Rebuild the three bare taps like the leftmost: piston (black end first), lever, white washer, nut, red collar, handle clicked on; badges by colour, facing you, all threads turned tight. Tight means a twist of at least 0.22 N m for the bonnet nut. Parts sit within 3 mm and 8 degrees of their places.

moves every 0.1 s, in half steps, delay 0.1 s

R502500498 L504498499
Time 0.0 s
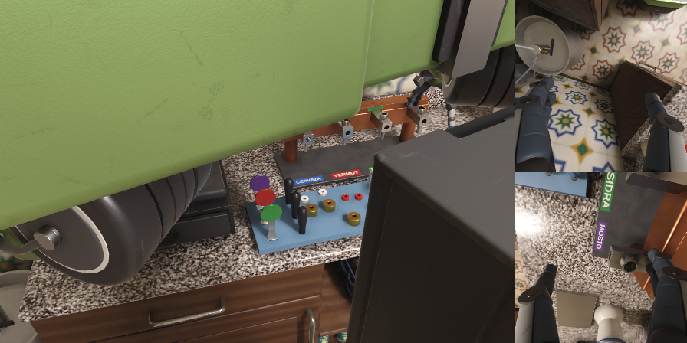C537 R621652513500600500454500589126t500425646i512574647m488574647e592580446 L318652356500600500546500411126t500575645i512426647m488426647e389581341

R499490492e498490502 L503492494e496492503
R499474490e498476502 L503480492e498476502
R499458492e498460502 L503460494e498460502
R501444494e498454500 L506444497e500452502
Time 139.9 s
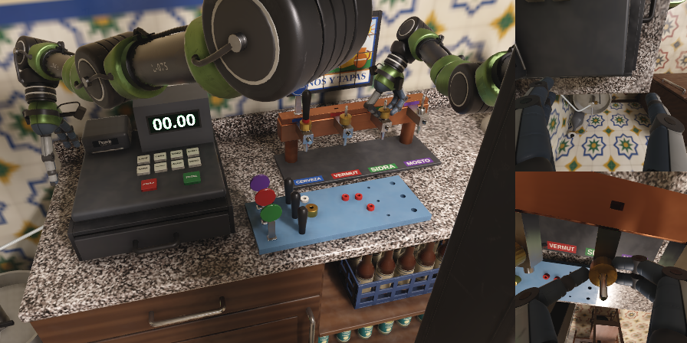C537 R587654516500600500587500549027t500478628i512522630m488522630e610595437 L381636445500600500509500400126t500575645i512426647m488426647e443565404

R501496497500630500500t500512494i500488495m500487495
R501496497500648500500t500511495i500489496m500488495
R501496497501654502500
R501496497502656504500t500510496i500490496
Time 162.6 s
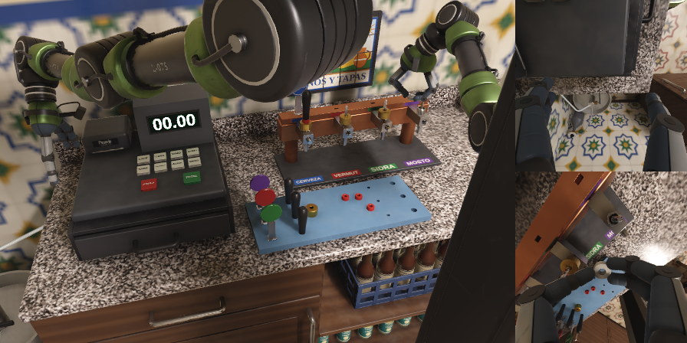C537 R606639514501600501588499453014t500484629i512515630m488515630e617609421 L381636445500600500509500400126t500575645i512426647m488426647e442565404

R569504549499498503500
R540506529
hold
hold
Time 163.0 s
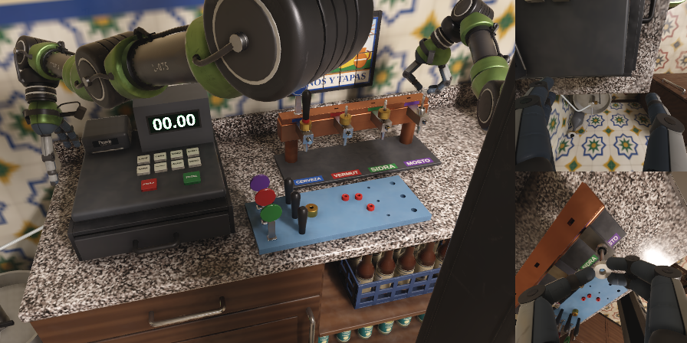C537 R616639522500600500589500454014t500484629i512515630m488515630e622602430 L381636445500600500509500400126t500575645i512426647m488426647e442565404

hold
hold
R500500500
R500504500
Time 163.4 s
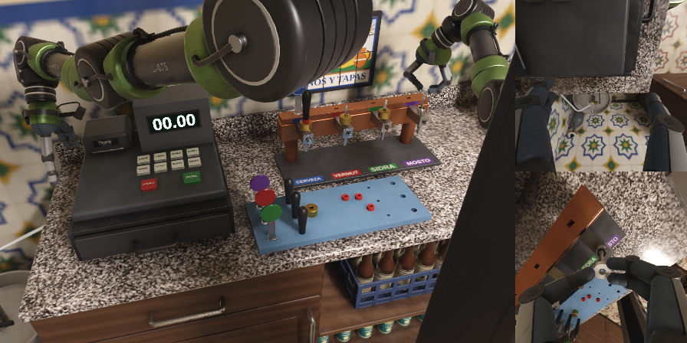C537 R617639522500600500589500454014t500484629i512515630m488515630e623602430 L381636445500600500509500400126t500575645i512426647m488426647e442565404

R500508500
R501514497
R501520497
R501526497
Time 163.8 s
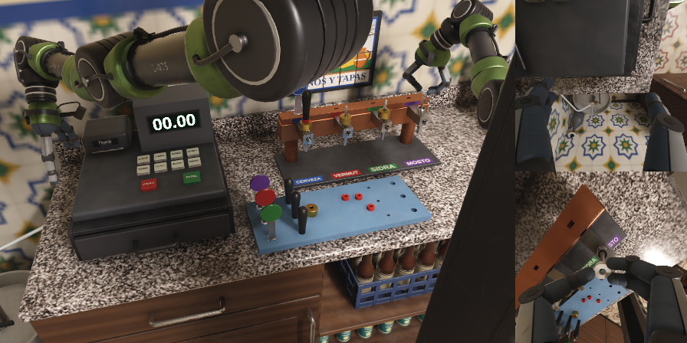C537 R616641523500600500589500454014t500484629i512515630m488515630e622602430 L381636445500600500509500400126t500575645i512426647m488426647e442565404

R501534497
R501542497
R501546497
R503544497
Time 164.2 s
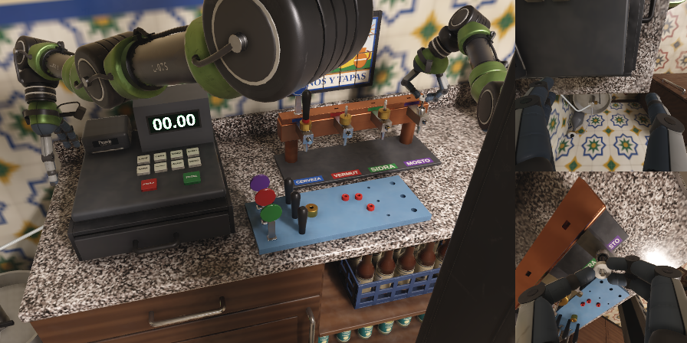C537 R616646523500600500589500454014t500484629i512515630m488515630e622603429 L381636445500600500509500400126t500575645i512426647m488426647e442565404

R503534497
R503524497
hold
hold
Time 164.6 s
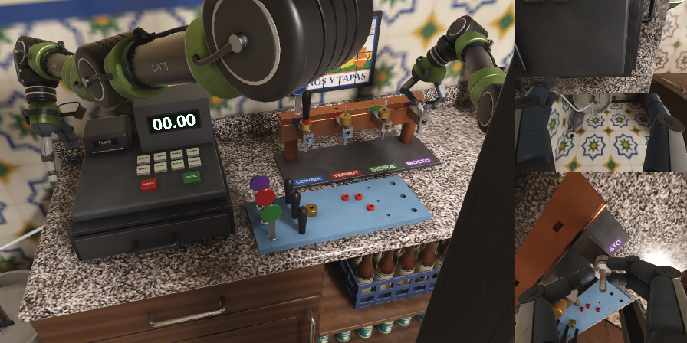C537 R616652523500600500589500454014t500484629i512515630m488515630e622604428 L381636445500600500509500400126t500575645i512426647m488426647e442565404

hold
hold
Rt500501500m500499499
R502496499t500499500i500499500m500499500
R502494499t500498500i500502500m500502500
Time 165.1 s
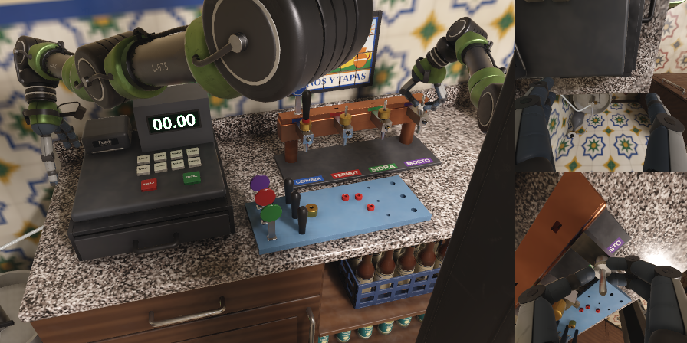C537 R616653523500600500589500454014t500484629i512515630m488515630e622604428 L381636445500600500509500400126t500575645i512426647m488426647e442565404

R502490499t500497500i500503500m500503500
R501482497t500496500i500505500m500505500
R499472494t500498500i500503500m500503500
R494478475501498502500t500497500i500504500m500504500
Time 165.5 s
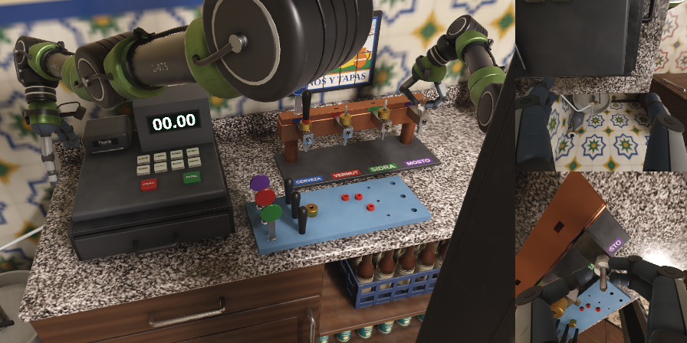C537 R616651523500600500589500454021t500480629i512518630m488518631e622603428 L381636445500600500509500400126t500575645i512426647m488426647e442565404

R483492451502494504500
R470512424502490506500
R456528406502488506500
R443542392501486506500
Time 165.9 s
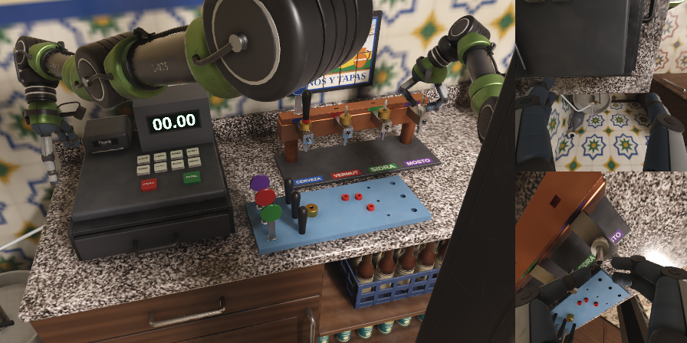C537 R613650515498600501590502457026t500478629i512521630m488521631e621608423 L381636445500600500509500400126t500575645i512426647m488426647e442565404

R433552383500484504500
R424560378500482504500
R418566378501482502500
R414568378500482500500
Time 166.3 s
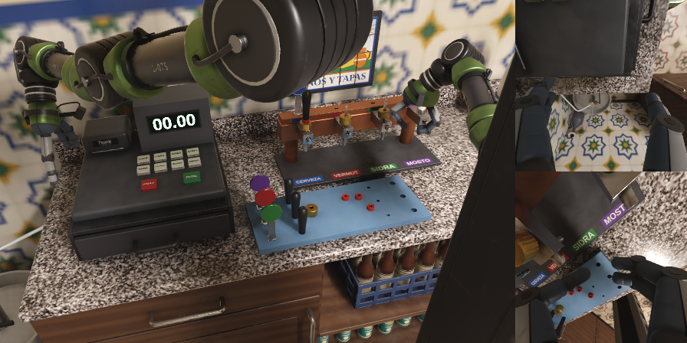C537 R601659496496600501594504465027t500478629i512521630m488521631e617618406 L381636445500600500509500400126t500575645i512426647m488426647e442565404

R411570381500480500500
R409570382498480501500
R408570385498482501500
R412568390499484498500
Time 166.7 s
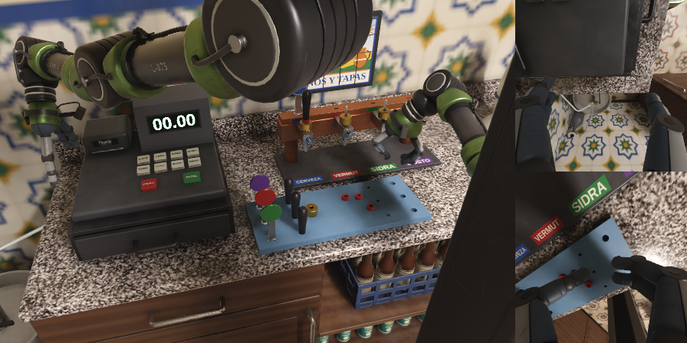C537 R586670477496600501597504476027t500478629i512521630m488521631e614623388 L381636445500600500509500400126t500575645i512426647m488426647e442565404

R417564396499484498500
R429556410500486500500
R443546427500488500500
R464528452
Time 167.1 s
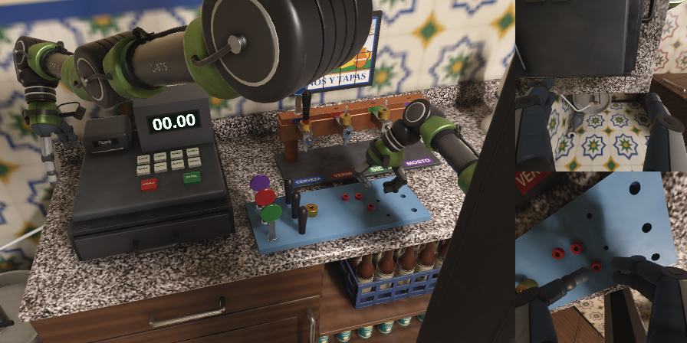C537 R573681461497600501599503484027t500478629i512521630m488521631e613625375 L381636445500600500509500400126t500575645i512426647m488426647e442565404

R483514475
hold
hold
hold
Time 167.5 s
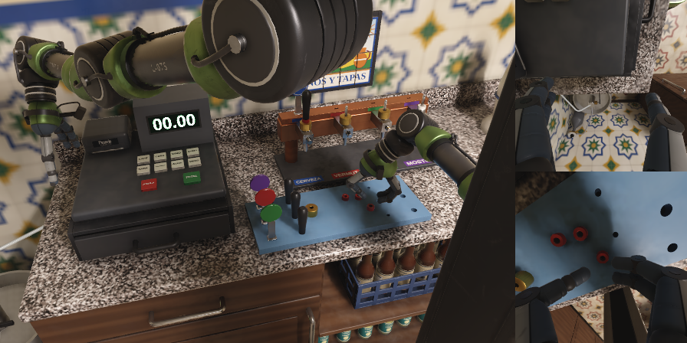C537 R569684456497600501599503486027t500478629i512521630m488521631e614625371 L381636445500600500509500400126t500575645i512426647m488426647e442565404

hold
R502510499
R503524501
R503536501
R503540501
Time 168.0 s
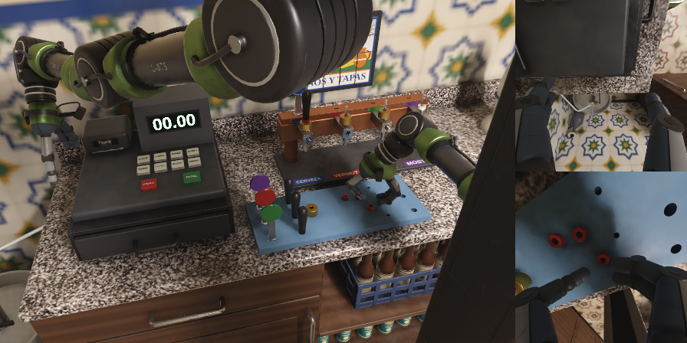C537 R569686457497600500599503486027t500478629i512521630m488521631e614625371 L381636445500600500509500400126t500575645i512426647m488426647e442565404

R504538498
R504532498t500504500i500496500m500496500
R504520498i500495500m500495500
R502512499t500504500m500495500
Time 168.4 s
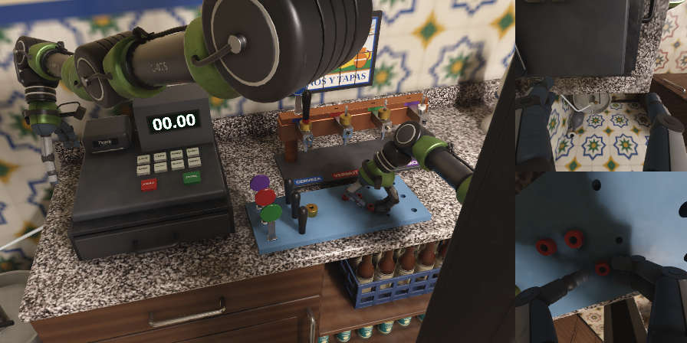C537 R569692457497600500599503486024t500479629i512520630m488520631e614625372 L381636445500600500509500400126t500575645i512426647m488426647e442565404

R502504499t500504500i500495500m500495500
Rt500504501i500495500m500495500
Rt500504501i500495500m500495500
Rt500504501i500495500m500495500
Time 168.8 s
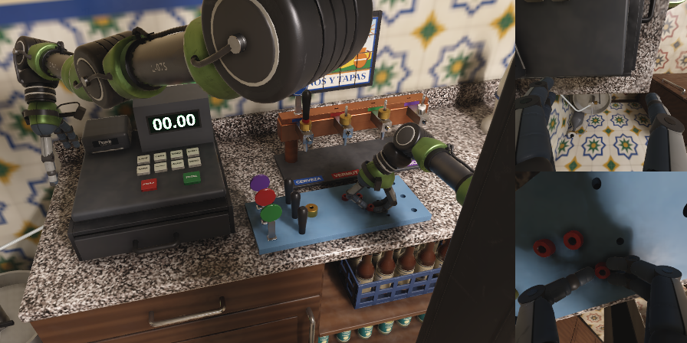C537 R569693457497600501599503486013t500484629i512514631m488514631e614625372 L381636445500600500509500400126t500575645i512426647m488426647e442565404

Rt500501500i500500499m500499500
Rt500501499i500499499m500499499
hold
R504502498
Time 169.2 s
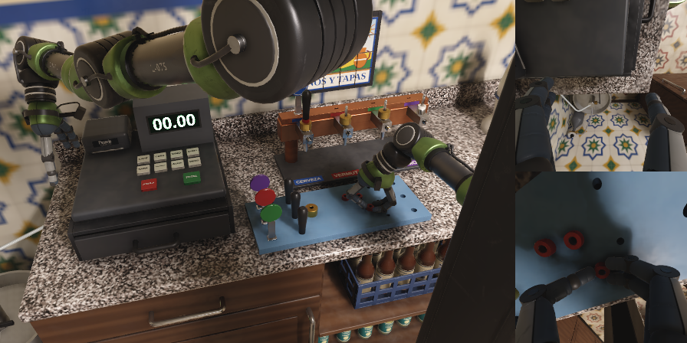C537 R569693457497600501599503486012t500484629i512514631m488514631e614625372 L381636445500600500509500400126t500575645i512426647m488426647e442565404

R504496498
R504486498
R500464511
R495434535
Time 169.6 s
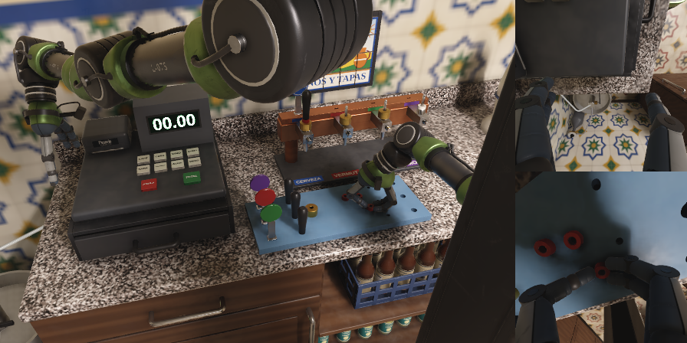C537 R569692457497600500599503486013t500484629i512514631m488514631e614625372 L381636445500600500509500400126t500575645i512426647m488426647e442565404

R489406561
R484386585503500501500
R480378597
R479372604503500501500
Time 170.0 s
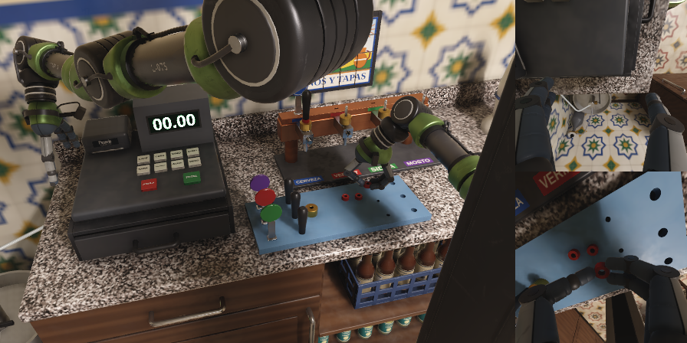C537 R567677467497600501599503486013t500484629i512514631m488514631e612625379 L381636445500600500509500400126t500575645i512426647m488426647e442565404

R481372608
R481374610
R479378613
R476384617
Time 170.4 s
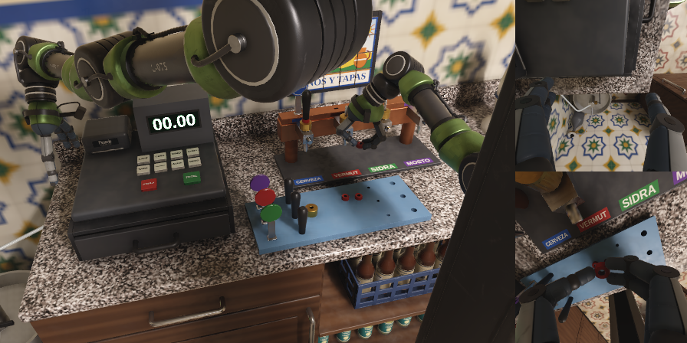C537 R563656485497600502599503486013t500484629i512514631m488514631e607620398 L381636445500600500509500400126t500575645i512426647m488426647e442565404

R476400619
R477424614497500499500
R482450590
R490472554
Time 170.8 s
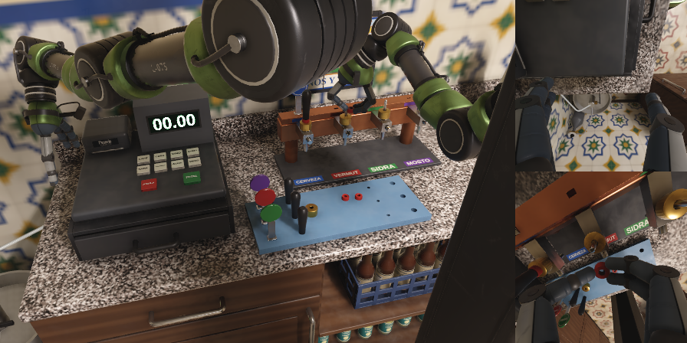C537 R559641505497600501599503486013t500484629i512514631m488514631e601610419 L381636445500600500509500400126t500575645i512426647m488426647e443565404

hold
hold
hold
hold
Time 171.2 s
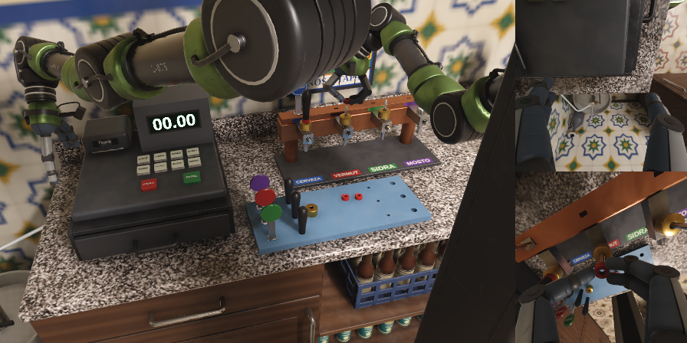C537 R558639510497600500599503486013t500484629i512514631m488514631e599605425 L381636445500600500509500400126t500575645i512426647m488426647e443566404

R502502499498500501500
R501506502
R503508501
R502514499
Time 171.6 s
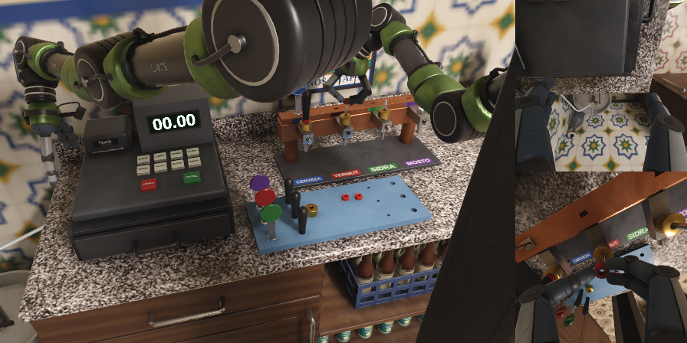C537 R558640510497600500599503486013t500484629i512514631m488514631e599604426 L381636445500600500509500400126t500575645i512426647m488426647e443565404

R503518497
R503524497
R503530497
R503536497
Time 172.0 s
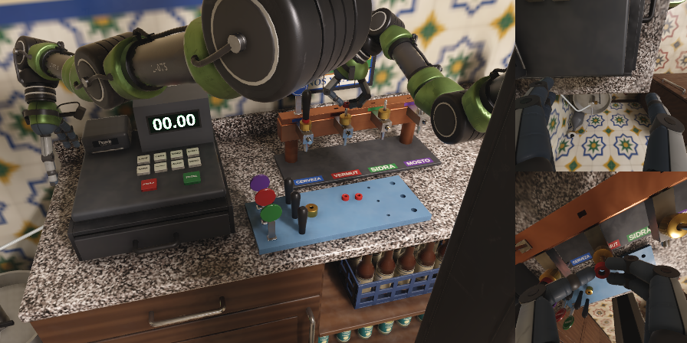C537 R558643510497600500599503486013t500484629i512514631m488514631e599605425 L381636445500600500509500400126t500575645i512426647m488426647e443565404

R504534498
R502528499
R504520498
R503514497
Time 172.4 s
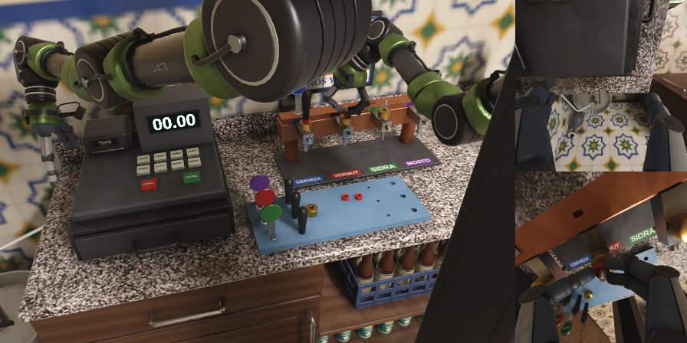C537 R558648510497600499599503486013t500484629i512514631m488514631e600605425 L381636445500600500509500400126t500575645i512426647m488426647e443565404

hold
hold
hold
hold
hold
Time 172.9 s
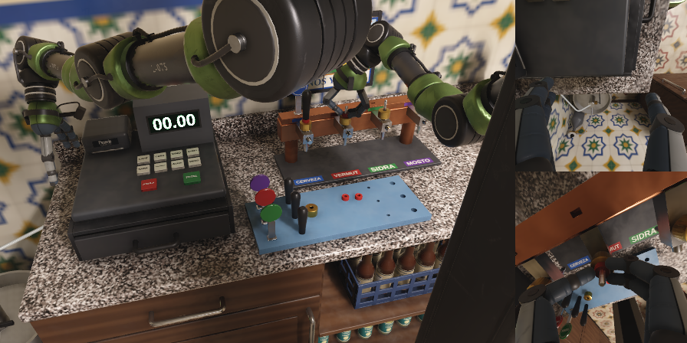C537 R558650510497600500599503486013t500484629i512514631m488514631e600605424 L381636445500600500509500400126t500575645i512426647m488426647e443565404

Ri500499500
R504496498t500501500i500499500m500499500
R504494498t500499500i500501500m500501500
R502490499t500498500i500502500m500502500
R501480497t500496500i500504500m500504500
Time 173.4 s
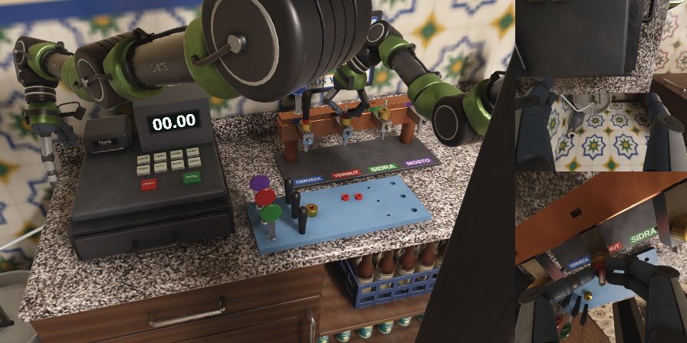C537 R558649510497600500599503486014t500483629i512514631m488514631e600605424 L381636445500600500509500400126t500575645i512426647m488426647e443565404

R502472495500502500500t500495500i500505500m500505500
R506486473500512500500i500506500m500506500
R510514448500524500500t500497500
R512552417500536500500
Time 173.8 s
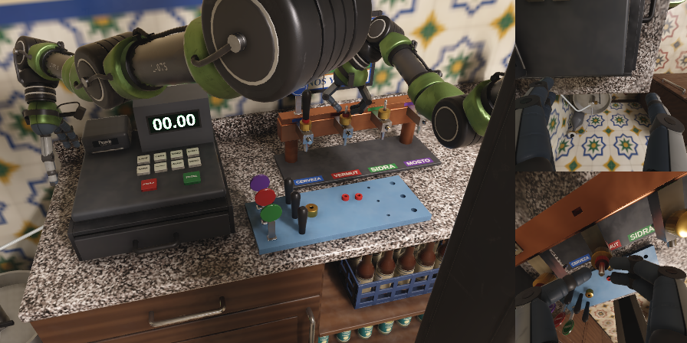C537 R558647508497600500598503483024t500479629i512519631m488519631e600606424 L381636445500600500509500400126t500575645i512426647m488426647e443565404

R516580395500546500500
R517600382500554500500
R518610379500558500500
R518616379502558499500
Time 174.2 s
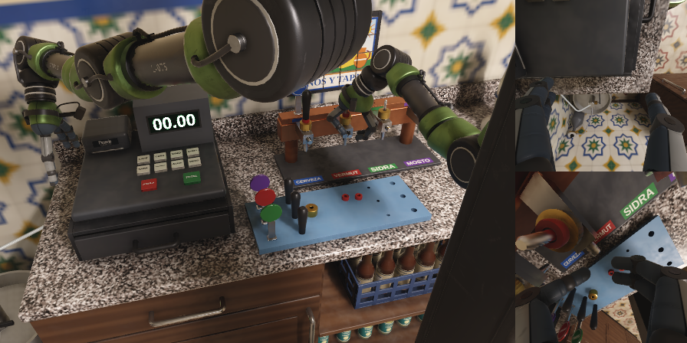C537 R560660492497600500591502458027t500478629i512521631m488521631e603617406 L381636445500600500509500400126t500575645i512426647m488426647e443565404

R518616384502556499500
R518604394502548499500
R517588412503540501500
R513558443501526502500
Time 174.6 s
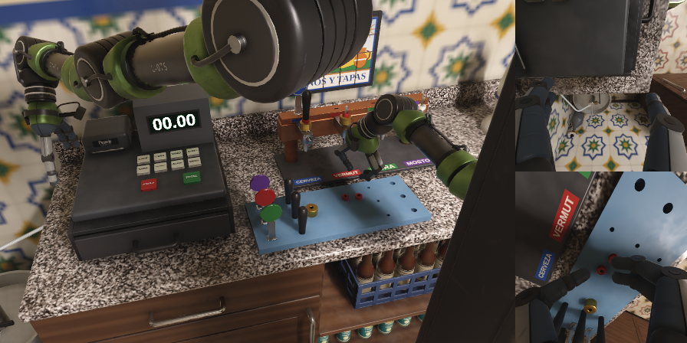C537 R563678473498600501574502432027t500478629i512521631m488521631e609624383 L381636445500600500509500400126t500575645i512426647m488426647e442565404

R506530469501514502500
R504510490500506500500
R503502497
hold
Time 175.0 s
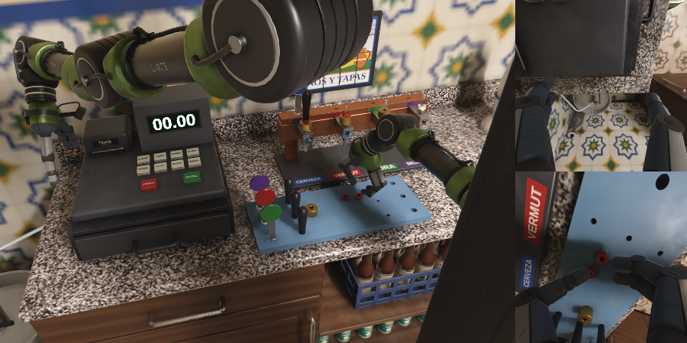C537 R563684468498600502567503426027t500478629i512521631m488521631e612625375 L381636445500600500509500400126t500575645i512426647m488426647e442565404

hold
R502510499
R502522499
R502534499
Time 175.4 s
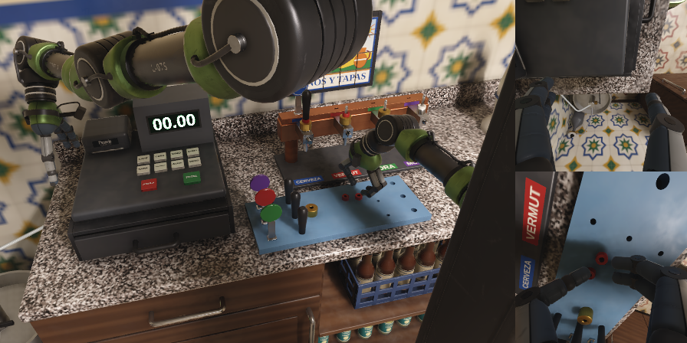C537 R563685468498600502567503426027t500478629i512521631m488521631e612625375 L381636445500600500509500400126t500575645i512426647m488426647e442565404

R503538501
R503536501
R502530499t500504500i500496500m500495500
R502520499t500505500i500495500
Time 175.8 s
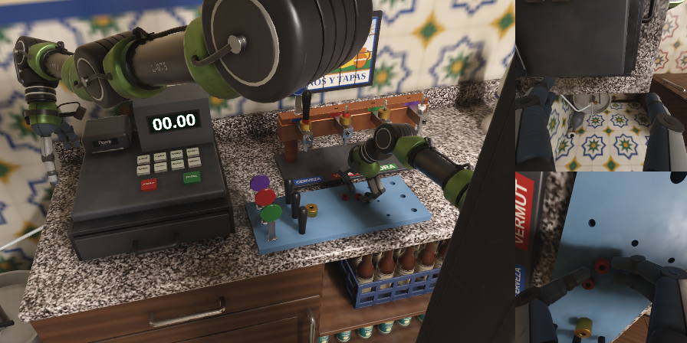C537 R563691469498600502567502426027t500478629i512521631m488521631e612625376 L381636445500600500509500400126t500575645i512426647m488426647e442565404

R501512497i500495500m500495500
Rt500505501i500495500m500495500
Rt500505501i500495500m500495500
Ri500495500m500495500
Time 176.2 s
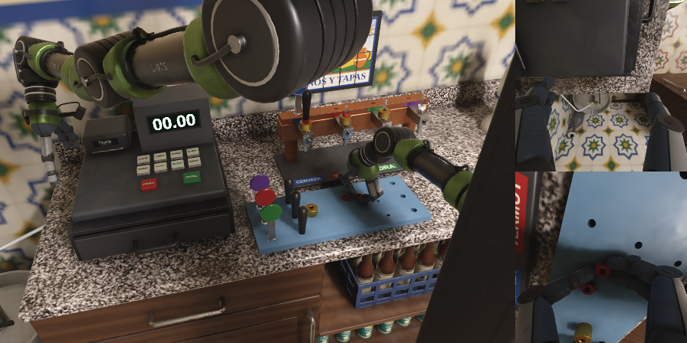C537 R563693469498600502567503426015t500484629i512515631m488515631e612625376 L381636445500600500509500400126t500575645i512426647m488426647e442565404

Rt500499500i500499500m500495500
Rt500502499i500498499m500499499
Ri500498498
R504502498
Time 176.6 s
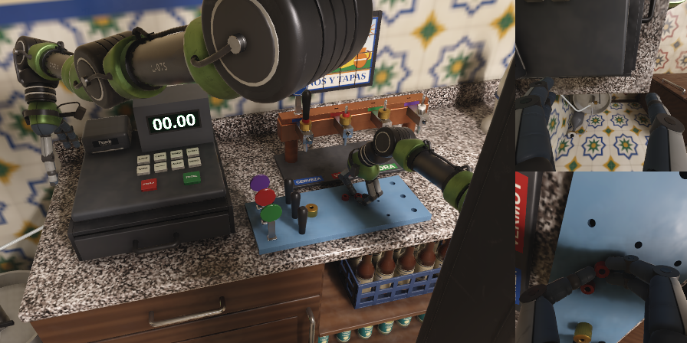C537 R563692469498600502567503426012t500484629i512514631m488513631e612625376 L381636445500600500509500400126t500575645i512426647m488426647e442565404

hold
R503496497i500498499
R503486497
R509462507
R521432528504498500500
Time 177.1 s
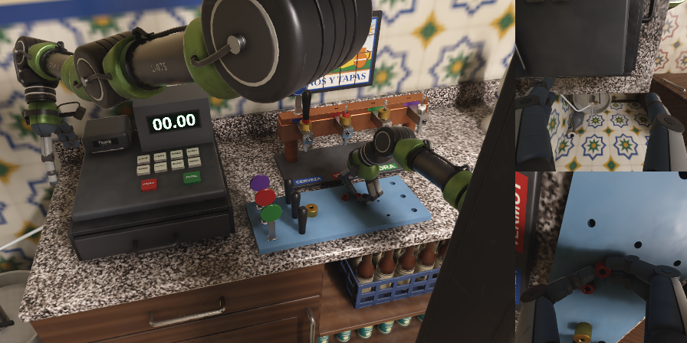C537 R563692469498600502567503426012t500485629i512515631m488514631e612625376 L381636445500600500509500400126t500575645i512426647m488426647e442565404

R533402551507498501500
R542384569510498502500
R550374581
R553372590506498499500
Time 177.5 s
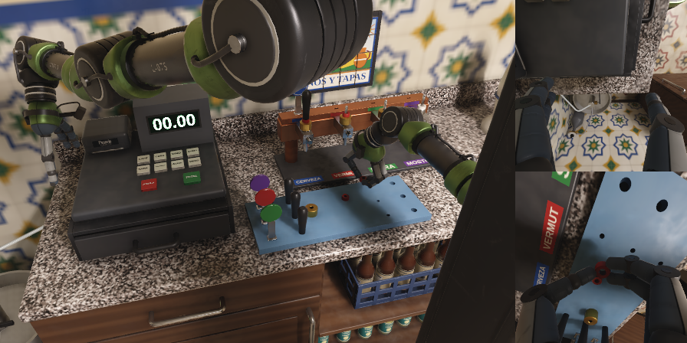C537 R567679475497600505568505427012t500485629i512515631m488514631e611625378 L381636445500600500509500400126t500575645i512426647m488426647e442565404

R554372597
R554376601501500497500
R555382605497502499500
R557388613495502498500
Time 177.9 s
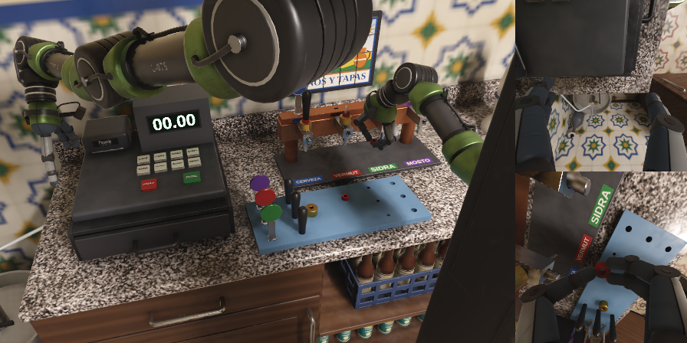C537 R575658491497600508568507427012t500485629i512515631m488514631e609622392 L381636445500600500509500400126t500575645i512426647m488426647e442565404

R557404613493502499500
R554426607491502499500
R544452583
R528474551
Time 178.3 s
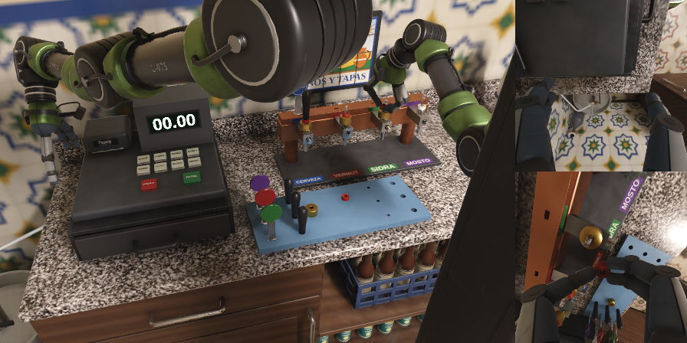C537 R584642510498600504567504426012t500485629i512515631m488514631e609614413 L381636445500600500509500400126t500575645i512426647m488426647e442565404

hold
R506494504500500500500
hold
hold
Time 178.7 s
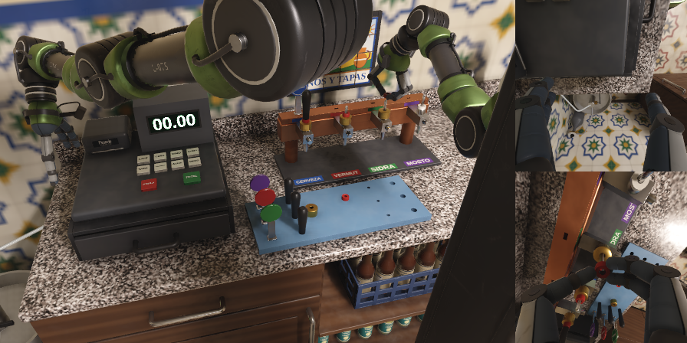C537 R587639516498600502567503426012t500485629i512515631m488514631e609610420 L381636445500600500509500400126t500575645i512426647m488426647e443565404

R500502500
R500506500
R500510500
R501514497
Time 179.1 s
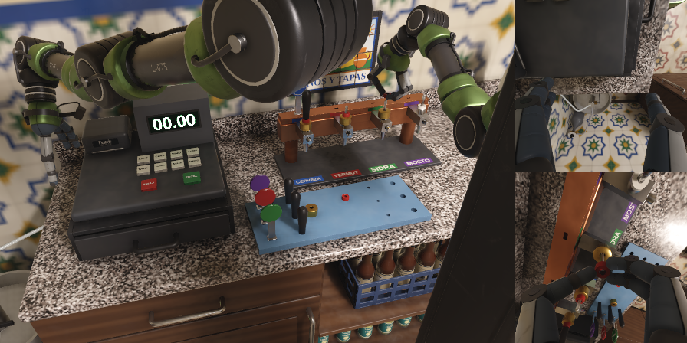C537 R587639516498600502567502426012t500485629i512515631m488514631e609610420 L381636445500600500509500400126t500575645i512426647m488426647e442565404

R501518497
R501524497
R503532497
R504536498
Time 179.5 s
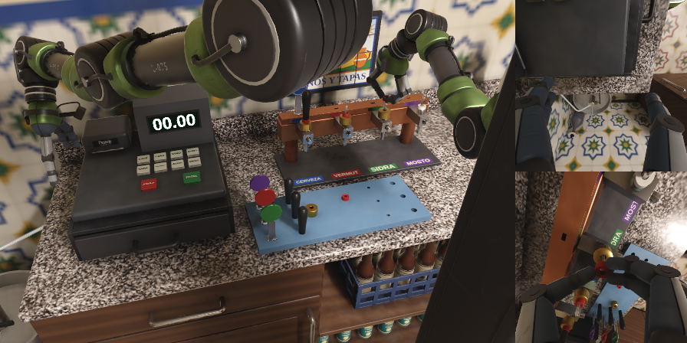C537 R587642516498600502567503426012t500485629i512515631m488514631e609610419 L381636445500600500509500400126t500575645i512426647m488426647e442565404

R504534498
R504528498
R503520497
R501512497
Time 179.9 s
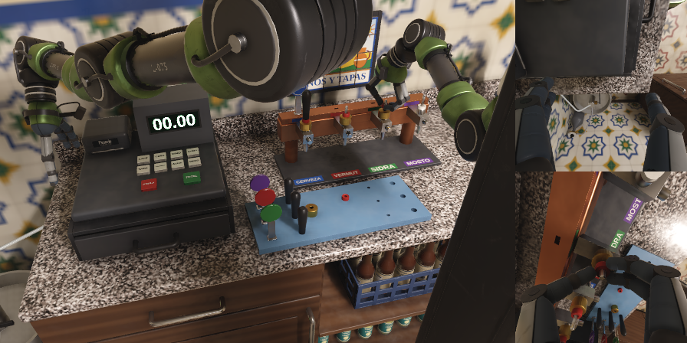C537 R587648516498600502567502426012t500485629i512515631m488514631e610611418 L381636445500600500509500400126t500575645i512426647m488426647e442565404

hold
R502502499
hold
hold
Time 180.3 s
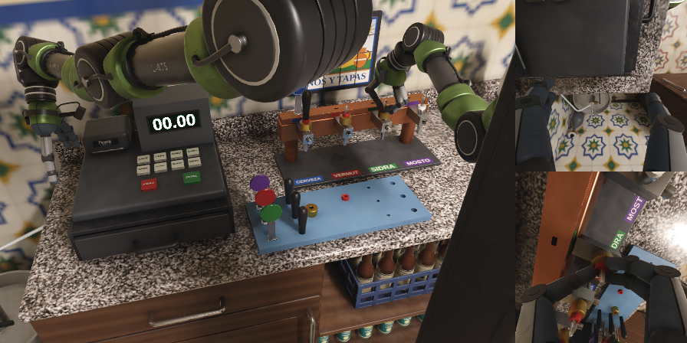C537 R587650516498600502567503426012t500485629i512515631m488514631e610611418 L381636445500600500509500400126t500575645i512426647m488426647e442565404

hold
Rt500501500i500499500
R503496497t500501500i500499500m500499500
R503494497t500498500i500502500m500502500
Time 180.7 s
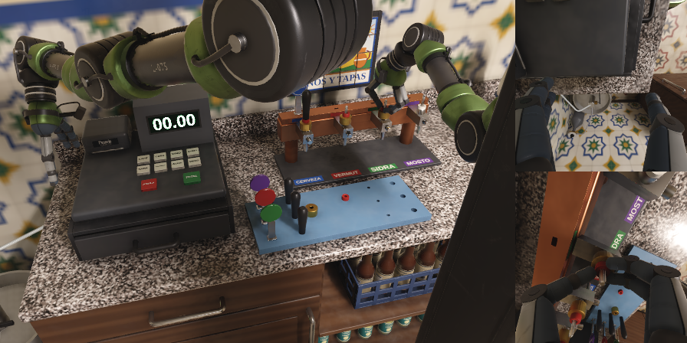C537 R587650516498600502567503426012t500485630i512515631m488514631e610611418 L381636445500600500509500400126t500575645i512426647m488426647e442565404

R503492497t500497500i500503500m500503500
R504482498t500495500i500505500m500505500
R500472496t500499500i500501500m500501500
R487472475503494501500t500492500i500508500m500508500
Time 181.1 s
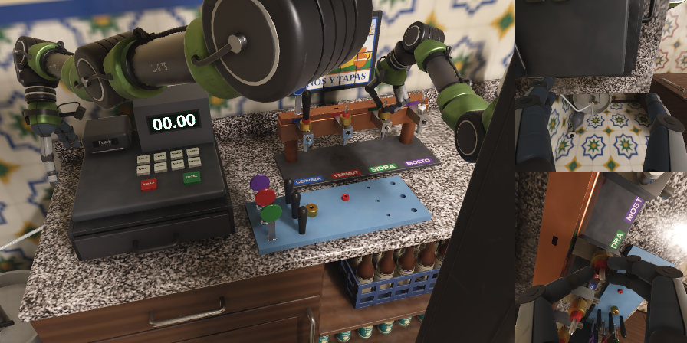C537 R587649516498600502567503426018t500482630i512517631m488516631e610611418 L381636445500600500509500400126t500575645i512426647m488426647e442565404

R470480450504488500500t500489500i500511500m500512500
R449498420507482501500
R430514397508478503500i500506499
R418530383506474504500
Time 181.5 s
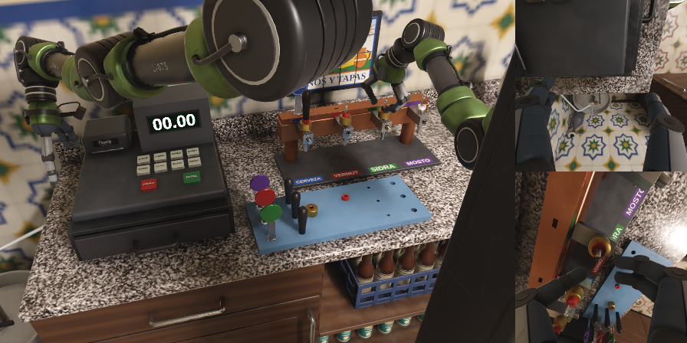C537 R583645510498600504571504430037t500472630i512527631m488526631e609614413 L381636445500600500509500400126t500575645i512426647m488426647e442565404

R409542378503472503500
R404552380503470501500
R401560384500472500500
R400566388497472499500
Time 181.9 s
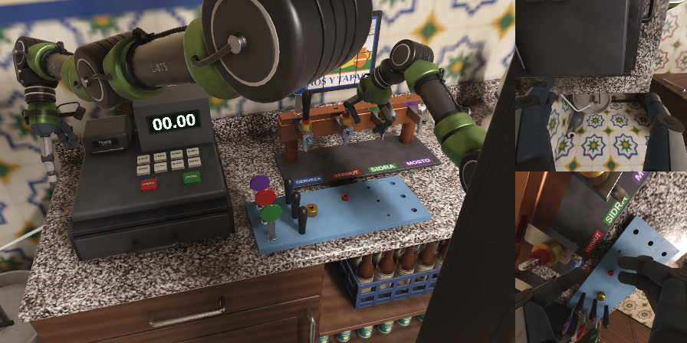C537 R568651491496600507581507442042t500470630i512529630m488529631e607621397 L381636445500600500509500400126t500575645i512426647m488426647e442565404

R399570391497472497500
R399574395495474498500
R398576398494476496500
R400578403494478496500
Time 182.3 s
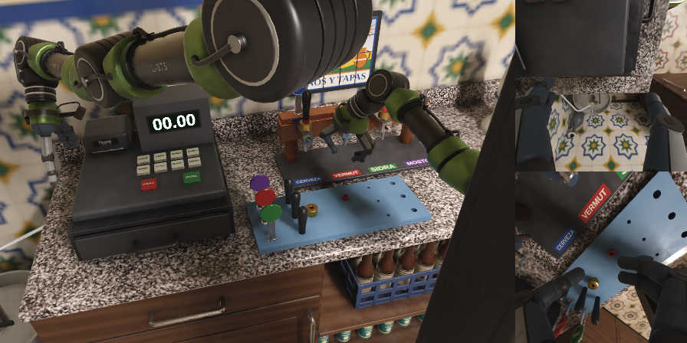C537 R553661476497600505588505453042t500470630i512529630m488529631e606623386 L381636445500600500509500400126t500575645i512426647m488426647e442565404

R405578410494480496500
R417572422493482494500
R432560438493486494500
R457538460
